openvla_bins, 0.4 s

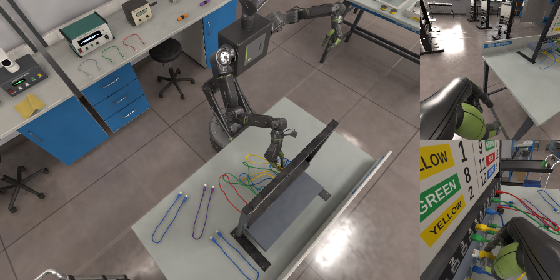R 356 140 1188, 47 78 42, -74 61 -29, 2, tips 15 33 124, 16 57 126, 7 45 63, -10 42 57, -22 42 52. L 733 -591 1485, -50 69 53, -54 -72 44, 14, tips 15 -26 124, 15 -67 126, 7 -44 74, -10 -40 66, -21 -39 60. Base. Camera 1322, -6 -49 -87

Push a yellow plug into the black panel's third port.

131 131 127 128 128 128 1 128 128 128 128 128 128 128 128 128 128 128 128 128 128 128 128 128 128 128 128 128 38 128 128 128 128 128 128 128 128 128 128 128 128 128 128 128 128 128 128
